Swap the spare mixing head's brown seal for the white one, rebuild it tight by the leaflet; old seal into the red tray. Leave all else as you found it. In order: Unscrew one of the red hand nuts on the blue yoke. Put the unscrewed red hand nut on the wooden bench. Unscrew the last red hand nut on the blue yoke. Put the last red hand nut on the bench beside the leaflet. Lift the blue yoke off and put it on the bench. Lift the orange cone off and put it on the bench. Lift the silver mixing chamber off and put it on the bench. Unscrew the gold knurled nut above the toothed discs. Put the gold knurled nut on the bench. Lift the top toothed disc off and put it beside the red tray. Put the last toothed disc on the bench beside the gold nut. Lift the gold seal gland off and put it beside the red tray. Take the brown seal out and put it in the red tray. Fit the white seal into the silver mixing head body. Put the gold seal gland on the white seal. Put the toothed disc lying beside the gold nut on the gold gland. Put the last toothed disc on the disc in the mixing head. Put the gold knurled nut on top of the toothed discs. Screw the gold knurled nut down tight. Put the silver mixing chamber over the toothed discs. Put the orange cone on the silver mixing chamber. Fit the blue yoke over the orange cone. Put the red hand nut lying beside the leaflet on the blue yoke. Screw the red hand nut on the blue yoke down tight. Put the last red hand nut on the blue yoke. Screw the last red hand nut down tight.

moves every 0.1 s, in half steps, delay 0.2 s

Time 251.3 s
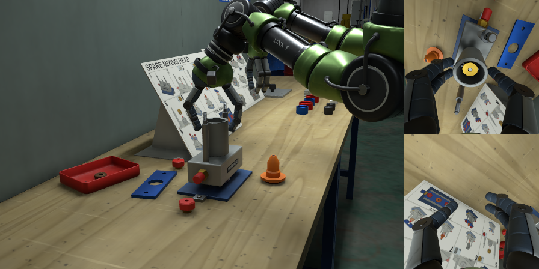C516 R540550557500600500530500405051t500465646i512533647m488533647e615520496 L506558468502600499401502515065t500541645i512459647m488459647e570527399

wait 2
Lt500500501
hold
L503484499
L504460500
L520442500
L546438501
L577456501
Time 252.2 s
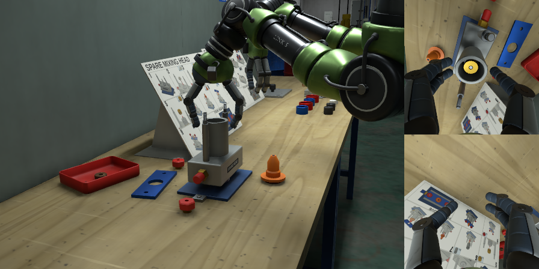C516 R540550557500600500530500405051t500465646i512533647m488533647e615520496 L506554469502600499401502515069t500543646i512458647m488458647e570527400

L603478502
L617498504502500501500
L624510505
L611524503
L588546501
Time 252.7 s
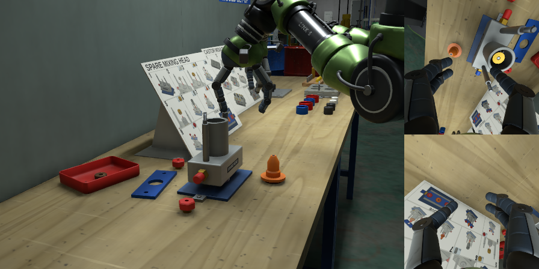C516 R540550557500600500530500405051t500465646i512533647m488533647e615520496 L524548470501600499401501515069t500543646i512457647m488458647e573528396

L555566499
L529578500501500498500
L511580501
L503578499
L501568498
